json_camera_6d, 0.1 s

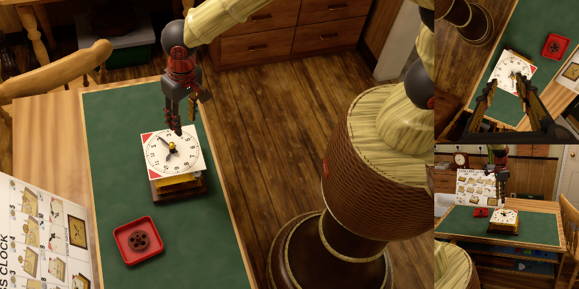R -88 -63 1209, -4 57 82, -71 56 -42, 46. Base. Camera 1220, 3 -57 -82
{"arm": {"position": [-0.088, -0.063, 1.209], "rotation": [0.705, 0.597, -0.382, -0.708, 0.564, -0.425], "gripper": 0.046}, "base": [0.000, 0.000, 0.000]}

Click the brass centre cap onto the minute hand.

{"arm": {"position": [-0.071, -0.079, 1.185], "rotation": [0.705, 0.594, -0.387, -0.708, 0.570, -0.416], "gripper": 0.086}, "base": [0.000, 0.000, 0.000]}
